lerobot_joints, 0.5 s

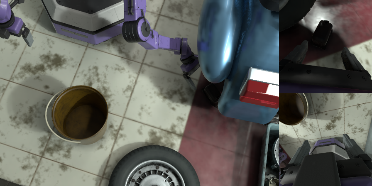R joints 125 18 69 80 89 107 -159, 521 -49 530, 0 0 -100, 0 -100 0, 94. L joints 70 15 -32 92 -2 58 -139, 276 655 69, 37 67 -64, 88 -48 0, 93. Torso joints 162. Camera 966 535 1693, -31 -8 -95, -31 95 2
{"right_j1.pos": 124.7, "right_j2.pos": 18.1, "right_j3.pos": 69.4, "right_j4.pos": 79.8, "right_j5.pos": 89.4, "right_j6.pos": 107.4, "right_j7.pos": -159.0, "right_grip.pos": 100, "left_j1.pos": 70.2, "left_j2.pos": 15.1, "left_j3.pos": -32.2, "left_j4.pos": 91.6, "left_j5.pos": -2.3, "left_j6.pos": 57.7, "left_j7.pos": -139.2, "left_grip.pos": 99, "t1.pos": 162.2}

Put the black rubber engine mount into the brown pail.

{"right_j1.pos": 124.7, "right_j2.pos": 18.0, "right_j3.pos": 69.4, "right_j4.pos": 79.7, "right_j5.pos": 89.4, "right_j6.pos": 107.5, "right_j7.pos": -159.1, "right_grip.pos": 100, "left_j1.pos": 67.1, "left_j2.pos": 17.6, "left_j3.pos": -32.3, "left_j4.pos": 87.1, "left_j5.pos": -4.1, "left_j6.pos": 57.3, "left_j7.pos": -138.3, "left_grip.pos": 99, "t1.pos": 162.1}
